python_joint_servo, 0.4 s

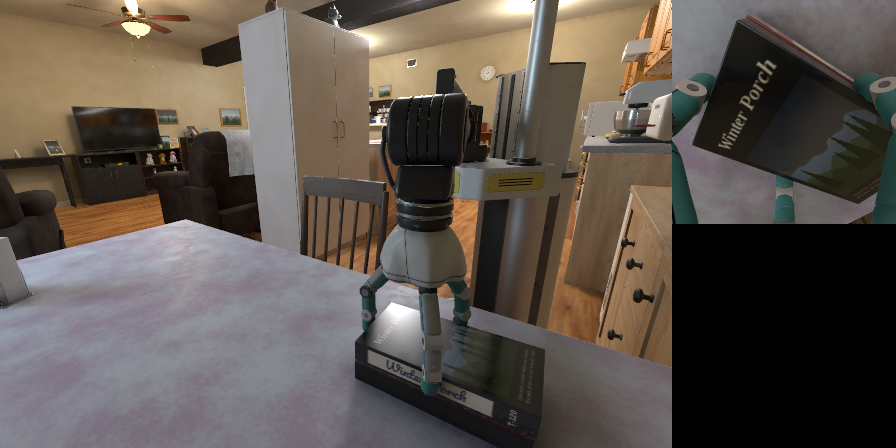R joints -59 186 186 0 -89 -80, 469 701 51, 0 1 -100, -76 65 1, 118, tips 0 -66 148, 59 35 147, -57 34 147. Torso joints 567. Camera 597 1009 302, -10 -95 -29, -99 11 -3
arm.servo_j([-1.031, 0.186, 0.186, 0.004, -1.557, -1.401])
arm.gripper.move(0.118)
arm.move_thumb(0.000, -0.066, 0.148)
arm.move_index(0.059, 0.035, 0.147)
arm.move_middle(-0.057, 0.034, 0.147)
torso.move(0.567)

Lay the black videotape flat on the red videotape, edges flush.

arm.servo_j([-1.029, 0.187, 0.187, 0.006, -1.560, -1.402])
arm.gripper.move(0.103)
arm.move_thumb(0.000, -0.065, 0.148)
arm.move_index(0.054, 0.034, 0.148)
arm.move_middle(-0.053, 0.033, 0.147)
torso.move(0.564)
